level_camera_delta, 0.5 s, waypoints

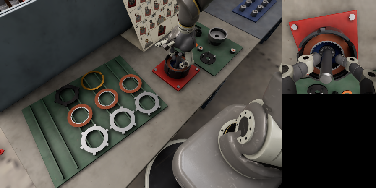R 158 595 523, 0 100 0, -54 0 84, 29, tips 0 -29 174, 30 125 157, 0 23 176, -30 125 157. Base. Camera 670, -2 86 50, 100 2 0

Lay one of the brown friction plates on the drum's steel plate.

R501509498500500500497t500501503i500500500m500499502r500500500 B500500500
